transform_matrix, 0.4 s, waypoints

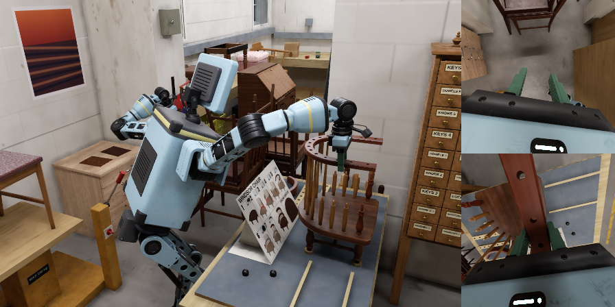R 474 -577 1200, 6 -5 -100, -76 -64 -1, 37. L 183 601 1065, 33 13 -94, 37 -93 0, 46. Base. Camera -353 -1500 1755, 36 85 -39, 91 -40 -2
right matrix: 0.642 -0.764 0.059 0.474 -0.763 -0.645 -0.054 -0.577 0.080 -0.010 -0.997 1.200; gripper: 0.037
left matrix: 0.870 0.367 0.329 0.183 0.343 -0.930 0.129 0.601 0.354 0.001 -0.935 1.065; gripper: 0.046
base: 0.000 0.000 0.000

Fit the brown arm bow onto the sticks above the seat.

right matrix: 0.637 -0.768 0.060 0.473 -0.768 -0.640 -0.032 -0.578 0.063 -0.026 -0.998 1.094; gripper: 0.027
left matrix: 0.870 0.367 0.329 0.183 0.343 -0.930 0.129 0.601 0.354 0.000 -0.935 1.065
